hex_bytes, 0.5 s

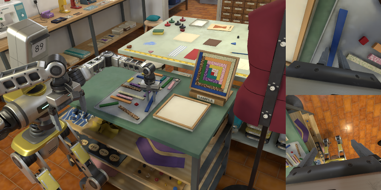R -300 558 709, 0 100 0, -57 0 -82, 110. L -21 903 1283, 0 100 0, -95 0 31, 29. Base. Camera 927, -4 56 83, 100 8 0

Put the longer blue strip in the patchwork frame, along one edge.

800800800800800800000800800800800800800FF8800800800
